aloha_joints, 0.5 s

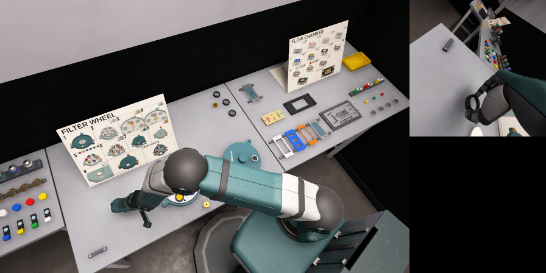R joints -39 70 96 -25 -17, 499 364 892, 15 -11 -98, 60 80 1, 21, tips 15 22 124, 15 72 126, 6 44 69. Torso joints 870. Base. Camera 178 338 1943, 31 -37 -88, -65 -75 9
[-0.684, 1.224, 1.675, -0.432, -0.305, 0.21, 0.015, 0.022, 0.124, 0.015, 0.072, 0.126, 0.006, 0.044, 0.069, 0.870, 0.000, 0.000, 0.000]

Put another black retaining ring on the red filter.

[-0.546, 1.122, 2.003, -0.651, -0.307, 0.06, 0.016, 0.034, 0.122, 0.016, 0.061, 0.124, 0.006, 0.044, 0.064, 0.870, 0.000, 0.000, 0.000]
